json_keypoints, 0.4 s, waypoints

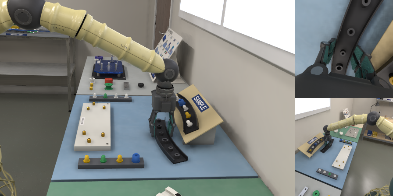R 961 40 882, 0 0 -100, 93 36 0, 54. Camera 1125 -989 1391, -20 92 -35, 97 23 6
{"arm": {"points": [961.8, 39.9, 1001.8, 926.9, 26.4, 882.0, 996.0, 52.7, 881.7]}}

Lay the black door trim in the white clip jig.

{"arm": {"points": [941.9, 34.1, 1081.9, 912.1, 22.1, 961.8, 972.6, 45.7, 962.0]}}
